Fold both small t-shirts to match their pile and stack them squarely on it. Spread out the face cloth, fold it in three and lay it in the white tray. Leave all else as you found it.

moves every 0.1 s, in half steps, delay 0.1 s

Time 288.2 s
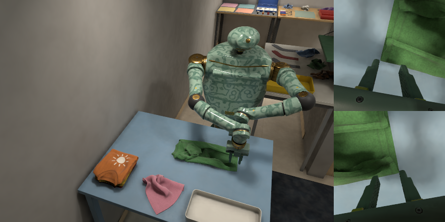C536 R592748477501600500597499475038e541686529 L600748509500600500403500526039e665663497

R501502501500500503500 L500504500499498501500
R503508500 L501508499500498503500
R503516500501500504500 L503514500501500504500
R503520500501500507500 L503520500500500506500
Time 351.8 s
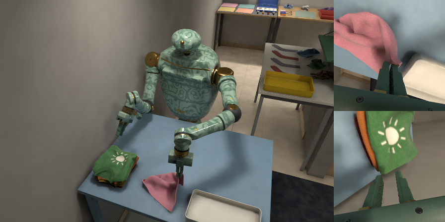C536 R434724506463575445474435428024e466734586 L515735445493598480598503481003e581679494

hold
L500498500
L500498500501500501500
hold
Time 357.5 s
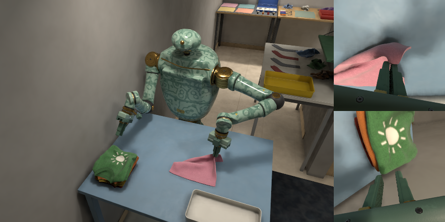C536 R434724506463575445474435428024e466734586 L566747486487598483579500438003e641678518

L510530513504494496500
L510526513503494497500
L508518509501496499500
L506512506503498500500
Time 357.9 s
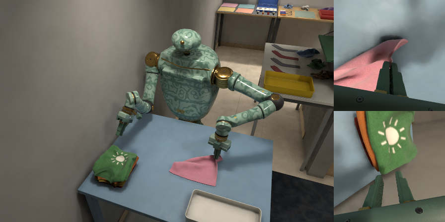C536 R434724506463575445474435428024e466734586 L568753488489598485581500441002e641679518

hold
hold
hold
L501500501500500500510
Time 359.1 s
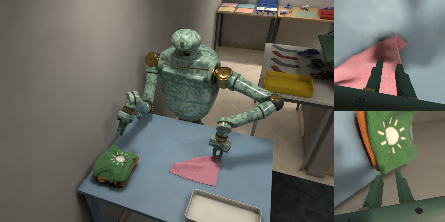C536 R434724506463575445474435428024e466734586 L569754489490598486582500442024e641679518

L501498501
L501496501500498500500
L500490500
L500482500501494499500
L500474500503490497500
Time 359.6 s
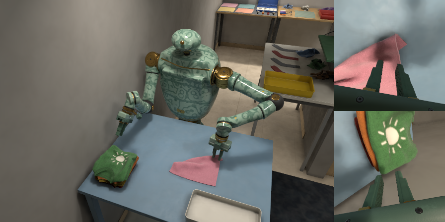C536 R434724506463575445474435428024e466734586 L569753489490599486582500443024e641679518

L499468499503488497500
L499466499504486499500
L499466499504484499503
L499466499504482496500
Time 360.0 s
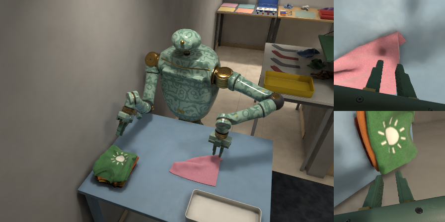C536 R434724506463575445474435428024e466734586 L569745488493599488589501453025e640677517

L499472499504482496500
L499482496504482499500
L499488496501482499500
L499494496501482499500
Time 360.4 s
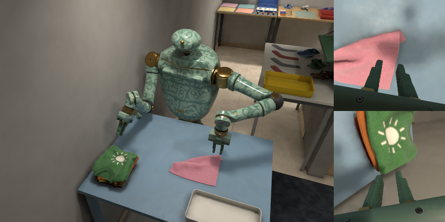C536 R434724506463575445474435428024e466734586 L568741488496599490594500465027e639677516

L497498494501480499500
L496500490503476500500
L496500487503474500500
L496500484501472499500e489494489
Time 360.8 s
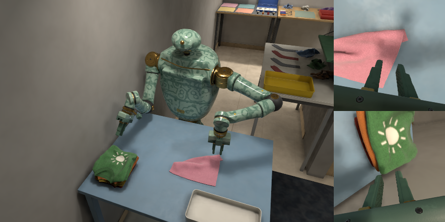C536 R434724506463575445474435428024e466734586 L567741485498600492599500484027e637677514

L496500482500470500500
L494500480501470501500
L494500480503468500500
L495500477503466500500
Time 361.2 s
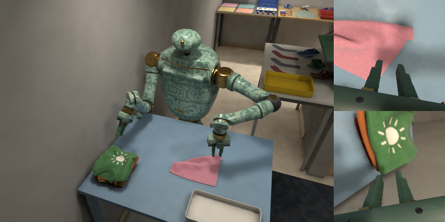C536 R434724506463575445474435428024e466734586 L566741482500600493600501504027e635676512

L493500476501464501500
L492500474501464501500
L492500474501464501500
L493500473501464501500
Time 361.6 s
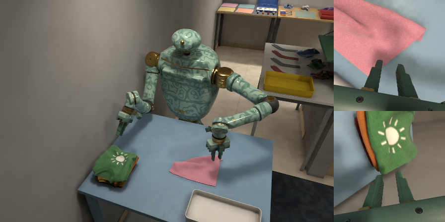C536 R434724506463575445474435428024e466734586 L565741476501600495595501532027e631677509

L493500473500464500500
L492500472500464500500
L492500472501464501500
L492500474501466501500
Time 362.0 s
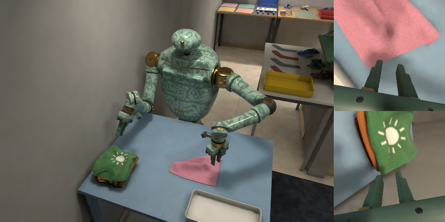C536 R434724506463575445474435428024e466734586 L563741469502600496582501557027e627677506

L493500476501466501500
L495500475501468501500
L493500476501470501500
L493500476500470500500e482492490
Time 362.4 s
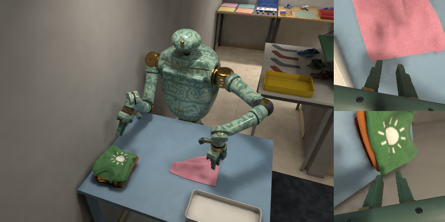C536 R434724506463575445474435428024e466734586 L562742464501600498565500576027e623677504

L495500477500472500500
L494498480500476503500
L494498483500478503500
L496500484500480500500
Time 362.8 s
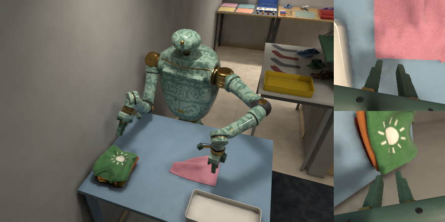C536 R434724506463575445474435428024e466734586 L560742459500600499548500588027e619676502

L494500486500484500500
L497500489500486500500
L499498493500490500500
L499498496500494500500
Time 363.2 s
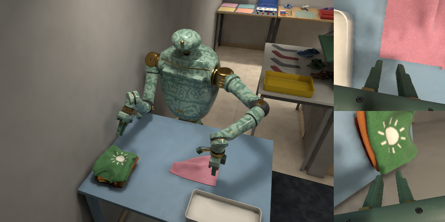C536 R434724506463575445474435428024e466734586 L560742456500600500537500593027e616676500

hold
L500500500
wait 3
L497498500
L493498501 B500502501
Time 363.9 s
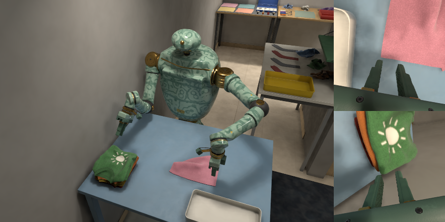C536 R434724506463575445474435428024e466734586 L559742455500600500535500594027e616676500

L489498503 B499503502
L487500504 B499504503
L482500507 B499506503
L477500505500502500500 B499507503
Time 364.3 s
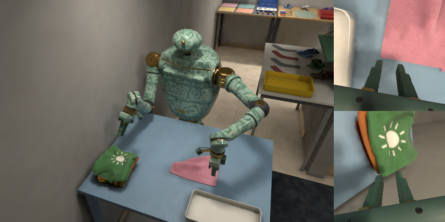C536 R436724505464575445474435428024e468734585 L559742455500600500534500594027e616676500

L475500505 B499508505
L470498507500502500500 B498510506
L467498507 B498511506
L463498508500502503500 B498511506
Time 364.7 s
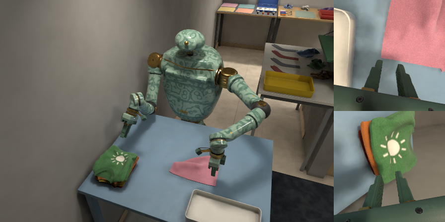C536 R442724502465575445475435428024e472734583 L559742455501600500535500594027e617677498

L459500507501504501500 B498512506
L458500508500504500500 B497513507
L456498510 B497514508
L455498511499504501500 B497515508
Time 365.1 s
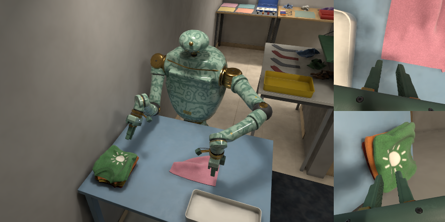C536 R450724498466575444477435427024e478734580 L559742455500600500535500594027e618677495

L452500511 B497515508
L450500512500504500500 B497515509
L449498511500504500500 B497516509
L449498511500504500500 B497517509
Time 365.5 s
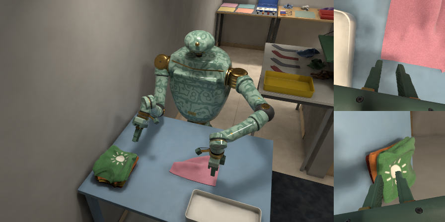C536 R461724493467575443479435427024e487734575 L558742455500600500535500594027e620678493

L449498511500504500500e458494494 B497516509
L449498511 B497516509
L448498512500504500500 B497516509
L450498510 B497516508
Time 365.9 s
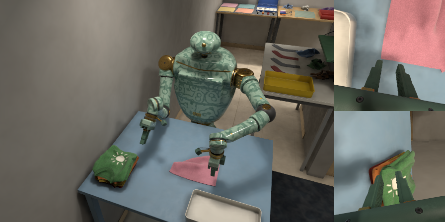C536 R470724488469575442481435426024e493734572 L558742455500600500535500594027e621677491

L452500511499504501500 B497516508
L452500511 B497515509
L453498510500502500500 B498514508
L456498510500504500500 B498514507
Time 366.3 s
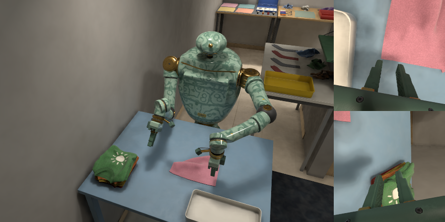C536 R480724484470575441483435426024e501734568 L558742455500600500535500594027e622678490

L459500510 B497514507
L462500510500502500500 B497513507
L465498510500504500500 B498511507
L466498508 B498510506
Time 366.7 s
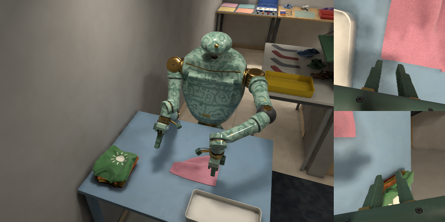C536 R490724481472575441485435425024e510734565 L559742455500600501535499594027e621678490

L469500505 B498509505
L475498505499502501500 B499508505
L479498507 B499507504
L482500504 B499506503
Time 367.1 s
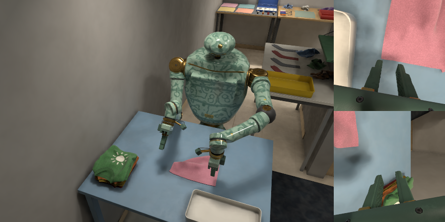C536 R495724479473575440486435425024e514734563 L558742455500600500535500594027e621679491

L484498504 B499505502
L490498504 B499504502
L494498503500502500500
hold
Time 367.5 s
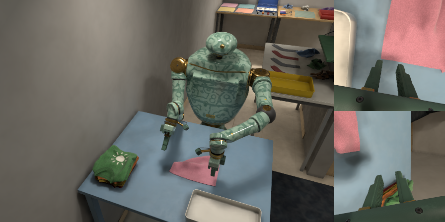C536 R498724478473575440486435425024e516734562 L559742455500600500535500594027e621679491

hold
hold
hold
R501500501501500499500
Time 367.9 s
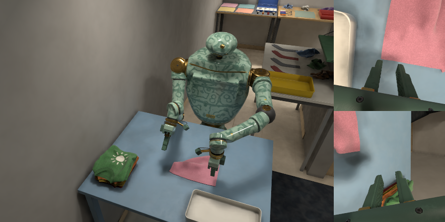C536 R498724478473575440486435425024e516734562 L558742455500600500535500594027e621679491

R501504501503502497500 L500500500
R503506500506502497500 L500502500
R506510500509502497500 L501504501
R507512499510504493500 L501504501
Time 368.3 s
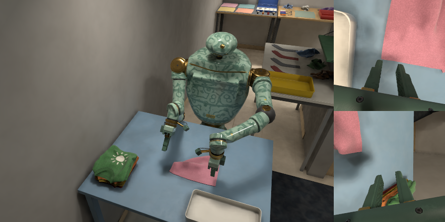C536 R498726478474578443484438423024e517734561 L558742455500600500535500594027e621679491

R507516499513506490500 L500504500
R510518499516506490500 L501506499501500499500
R511522500517506492500e513484482 L503506500
R511522500518508490500e503484483 L501506501
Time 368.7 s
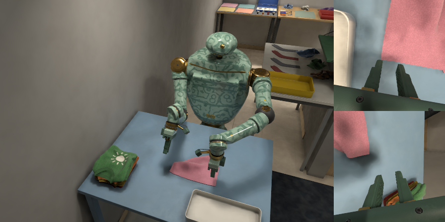C536 R500730477478586454476450417024e522730557 L559744455501600501535499594027e620680492

R511524500518508487500e506482480 L500508500
R510524499518508487500e507480479 L501508499
R511526497520508489500e503478480 L501508499
R513524499521508487500e504476479 L503508500503500500500
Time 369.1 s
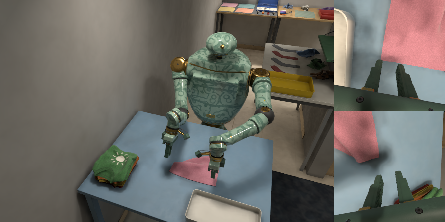C536 R502736477482593467468463413024e523727554 L559746455501600501535499594027e620681492

R511526500520508486500e510476479 L501508501
R513526499518506487500 L500508500
R513522499520506489500 L500508500
R511522500518506490500 L500508500
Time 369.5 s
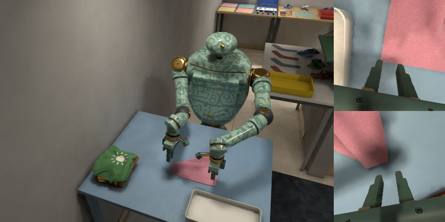C536 R505742476490598483460481410024e524721549 L559748454501600502535498594027e619682492

R511522500516506490500 L501506499501498499500
R508520500514506492500 L503506500
R507516499513506490500 L501506501
R507512499511506492500 L501504501
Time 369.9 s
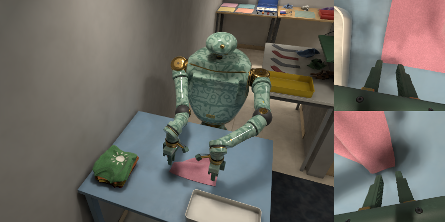C536 R507747476497600497455496411024e524716545 L559749454501600503534497594027e618683492

R506510500509504494500 L500502500
R503506500506502497500 L500502500
R503504500503502497500
L501500501
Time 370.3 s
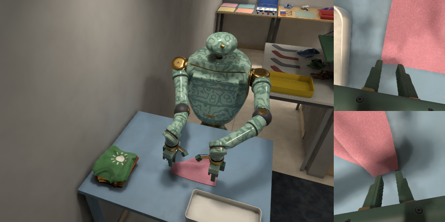C536 R508749476501600503453503412024e523712543 L559750454501600503534497594027e618684492

R501500501500500500500
hold
hold
R499498501
Re480504503
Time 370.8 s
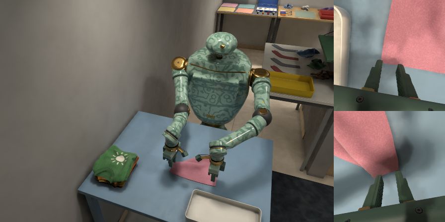C536 R508749476501600503453504412024e523712543 L559750454501600503534497594027e618684492

Re463506505
Re456506507
R500498500e452502505
R500498500e449498505
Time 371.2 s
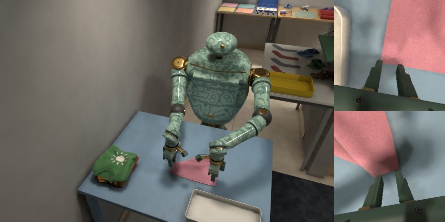C536 R508749476501600503453503412024e516713543 L559750454501600503534497594027e618684492

Re449492505
Re446488505
R499498501e445482504
Re446476502
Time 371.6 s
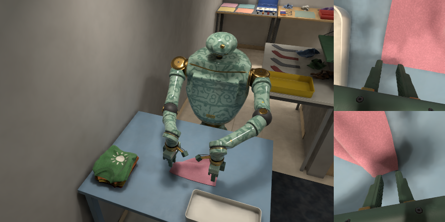C536 R508749476500600503453503412024e502710544 L559750454501600503534497594027e618684492

Re450468501
Re453464501
R500496500e458460500
Re462458498
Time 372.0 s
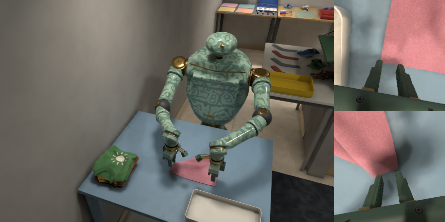C536 R508749476501600504453503412024e494705544 L559750454501600503534497594027e618684492

R500496500499502499500e467456498
Re472452497
Re477450494
R500498500e483450494
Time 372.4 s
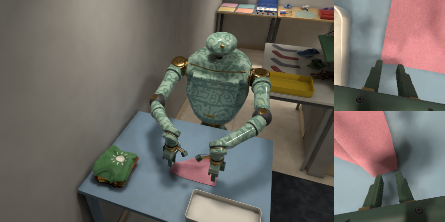C536 R508749476501600503452503412024e487695544 L559750454501600503534497594027e618684492

Re489448494
Re494458494
hold
R500498500
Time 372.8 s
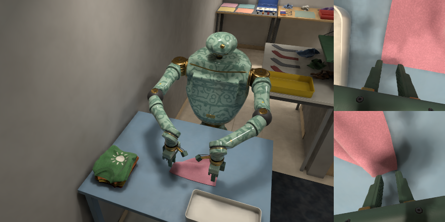C536 R508749476501600503452503412024e485685542 L559750454501600503534497594027e618684492

hold
hold
R500502500 L500500500
R500506500500502500500 L501506499500498500500
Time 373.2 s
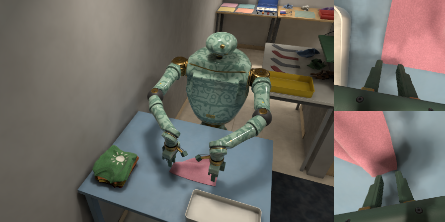C536 R508749475501600504452504412024e485684542 L559750454501600503534497594027e618684492

R500512497 L503512497501496499500
R500518494500504500500 L501516496501496499500
R500522494501504499500 L500518497501496499500
R499522496503504500500 L501520496501496499500
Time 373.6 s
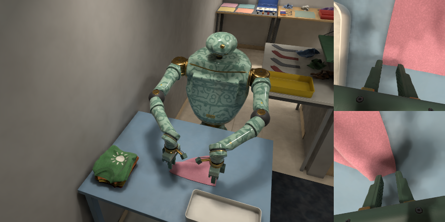C536 R508753474502600504450504413024e487686541 L560754453502600504532495595027e617685493

R500520497501504501500 L503520497
R499520499 L501518499500498500500
R499518499 L500516500
R500516500 L500514500
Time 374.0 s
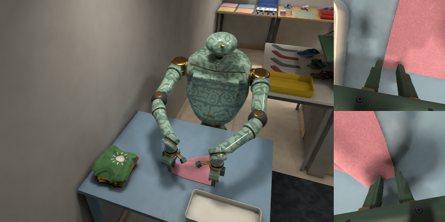C536 R508758474502600505449505414024e490689540 L560758452502600505530494595027e614688494

R501516501 L500514500
R500516503 L501514501
R499514501 L501510501
R500508500 L500506500500500500497
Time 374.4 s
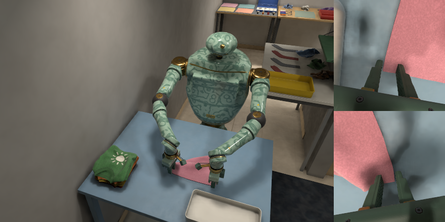C536 R508761474502600505449505414024e492691540 L560761452502600505530495595027e613690495

hold
L500504500
hold
hold
hold
